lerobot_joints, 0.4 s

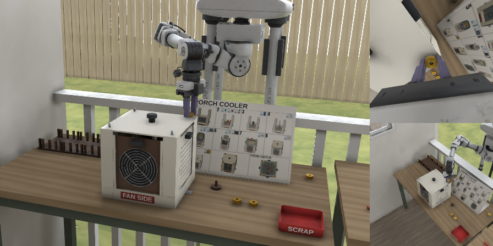R joints 61 112 -92 100 -69 84 151, 738 -80 261, 0 0 -100, -92 40 0, 29. Torso joints 656. Base. Camera 2144 283 658, -92 -25 -29, -27 96 3
{"j1.pos": 60.9, "j2.pos": 111.6, "j3.pos": -92.2, "j4.pos": 100.2, "j5.pos": -69.0, "j6.pos": 84.0, "j7.pos": 151.2, "grip.pos": 26, "t1.pos": 656.4, "forward.pos": 0.0, "left.pos": 0.0, "turn_left.pos": 0.0}

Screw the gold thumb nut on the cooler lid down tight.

{"j1.pos": 60.7, "j2.pos": 112.3, "j3.pos": -93.0, "j4.pos": 100.2, "j5.pos": -68.3, "j6.pos": 83.4, "j7.pos": 157.9, "grip.pos": 40, "t1.pos": 656.3, "forward.pos": 0.1, "left.pos": -0.2, "turn_left.pos": 0.0}
